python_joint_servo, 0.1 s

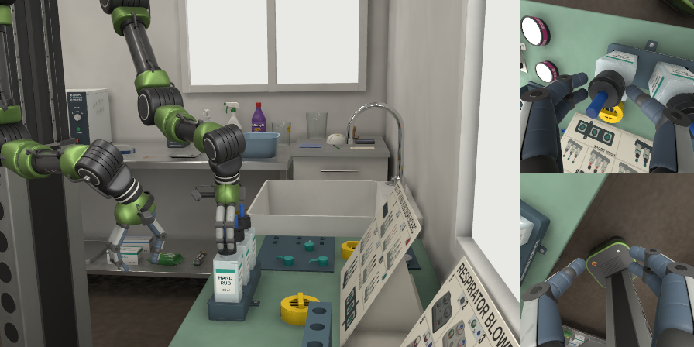R joints 5 -6 100 37 -80 108, 453 -188 163, 0 -1 -100, -42 -91 1, 56, tips 0 -37 145, 12 36 146, -12 36 147. L joints -26 29 57 -14 -104 -38, 577 -24 170, 13 -27 -95, -43 85 -30, 49, tips 0 34 145, 12 -33 147, -12 -33 147. Torso joints 836. Base. Camera 1266 -1051 592, -49 85 -20, 87 50 -2
right.servo_j([0.085, -0.105, 1.748, 0.652, -1.404, 1.889])
right.gripper.move(0.056)
right.move_thumb(0.000, -0.037, 0.145)
right.move_index(0.012, 0.036, 0.146)
right.move_middle(-0.012, 0.036, 0.147)
left.servo_j([-0.460, 0.502, 0.999, -0.239, -1.815, -0.664])
left.gripper.move(0.049)
left.move_thumb(0.000, 0.034, 0.145)
left.move_index(0.012, -0.033, 0.147)
left.move_middle(-0.012, -0.033, 0.147)
torso.move(0.836)
base.move(0.000, 0.000, 0.000)

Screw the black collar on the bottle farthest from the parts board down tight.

right.move_index(0.012, 0.036, 0.147)
right.move_middle(-0.012, 0.036, 0.146)
left.servo_j([-0.459, 0.500, 1.001, -0.036, -1.895, -0.096])
left.gripper.move(0.050)
